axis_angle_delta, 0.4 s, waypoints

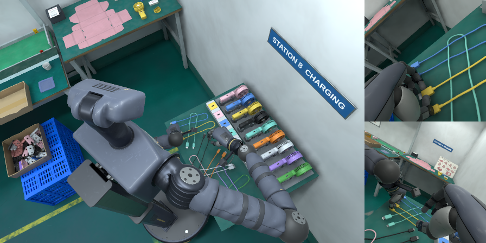R 337 -102 185, -10 46 -88, 28 86 42, 7, tips 15 30 125, 15 63 125, 6 43 75, -10 40 67, -22 39 59. L 306 108 -1, 6 -3 -100, -47 -88 0, 4, tips 18 -33 106, 18 -60 108, 6 -44 69, -10 -40 62, -21 -39 55. Base. Camera 19 -386 1224, 26 39 -88, 65 -75 -14

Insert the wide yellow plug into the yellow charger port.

right position: 0.0 0.0 0.0; gripper: 0.8; thumb: 0.0 0.0 0.0; index: 0.0 0.0 0.0; middle: 0.0 0.0 0.0; ring: 0.0 0.0 -0.1; little: 0.0 -0.1 0.1
left position: 0.2 0.1 0.3; rotation: 0.74 0.66 -0.15 0.2; gripper: 0.0; thumb: 0.0 -0.3 -0.2; index: 0.1 0.7 -0.3; middle: 0.0 0.0 -0.4; ring: 0.0 -0.1 -0.4; little: 0.0 -0.1 -0.3
base: 0.0 0.0 0.0
